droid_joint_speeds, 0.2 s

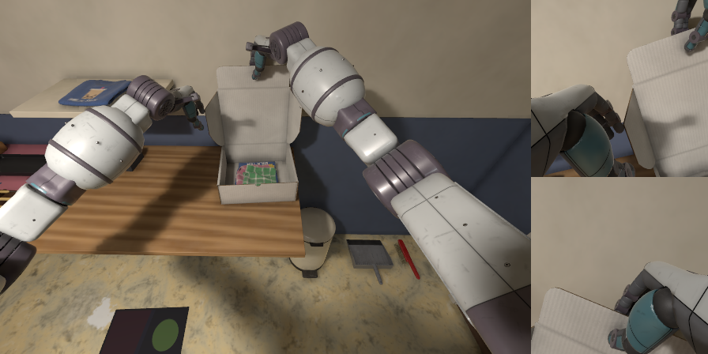R joints 86 9 -43 59 31 -48 33, 1050 37 1199, 41 32 -86, 89 7 45, 15, tips 21 38 154, 30 70 154, 6 77 154. L joints 68 39 -42 90 31 -58 51, 918 231 1083, 35 -22 -91, -93 -17 -32, 51, tips 22 -22 153, 30 -94 154, 6 -94 154. Torso joints 524. Base. Head 0 43. Camera 165 0 1504, 73 0 -68, 0 -100 0

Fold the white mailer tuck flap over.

[0.00, 0.00, 0.00, 0.00, 0.00, 0.00, 0.00, 0.95, 0.000, 0.020, 0.000, 0.000, -0.011, 0.000, 0.000, -0.015, 0.000, 0.00, 0.00, 0.00, 0.00, 0.00, 0.00, 0.00, 0.57, 0.000, 0.000, 0.000, 0.000, 0.000, 0.000, 0.000, 0.000, 0.000, 0.000, 0.000, 0.000, 0.00, 0.00, 0.00]
